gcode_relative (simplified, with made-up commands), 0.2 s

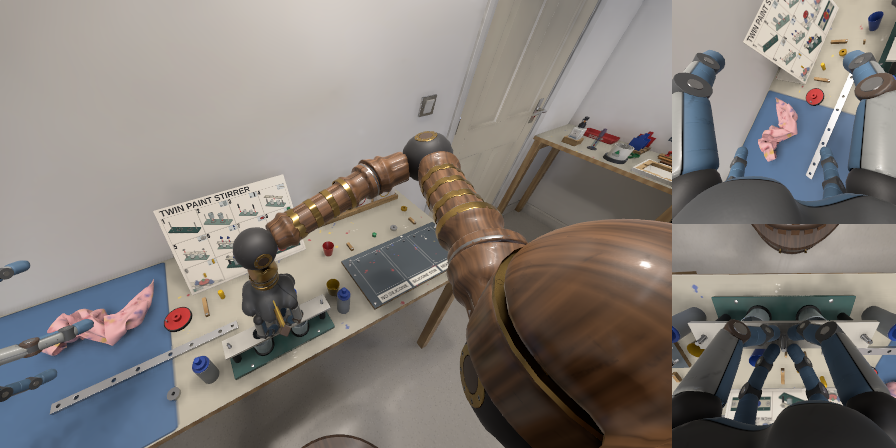R 471 -62 120, 0 0 -100, 71 70 0, 23, tips 0 -21 178, 21 0 178, 0 21 178, -22 0 178. L 576 349 309, 66 -53 -54, -56 -82 12, 195, tips 0 110 179, 110 0 179, 0 -110 179, -110 0 179. Base. Camera 108 -38 776, 64 -35 -68, -48 -88 0

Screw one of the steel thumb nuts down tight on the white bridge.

T1 G91 G1 X-0.8 Y-0.3 Z18.3 A0.0 B0.0 C0.0 S33.3
T1 M100 (thumb) 0.0 -6.9 0.1
T1 M100 (index) 6.5 0.0 1.2
T1 M100 (middle) 0.0 7.4 0.7
T1 M100 (ring) -7.0 0.0 0.3
